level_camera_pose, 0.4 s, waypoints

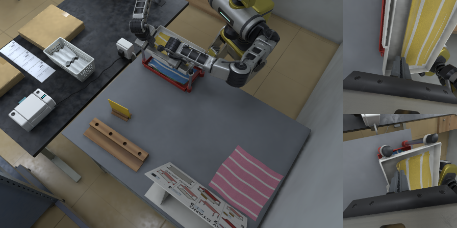R -107 1052 928, 22 93 30, 55 -37 75, 2. L 50 1053 813, 22 93 30, 55 -37 75, 3. Base. Camera 1236, -1 89 45, 100 1 0
R473763482522593530555463575002 L512763453522593530555463575003 B500500500

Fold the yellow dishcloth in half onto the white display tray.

R473763482522593530555463575020 L512763453522593530555463575020
